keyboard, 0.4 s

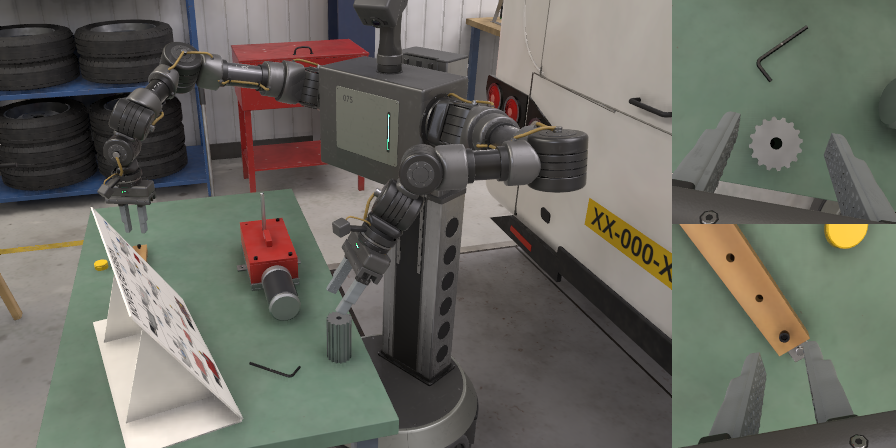R -506 716 1428, 1 100 0, -99 1 11, 30. L 0 656 1011, -51 85 -12, -24 0 97, 65. Base. Camera 1633, 0 45 90, 100 1 0

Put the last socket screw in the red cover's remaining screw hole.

R> a2 f5 w1
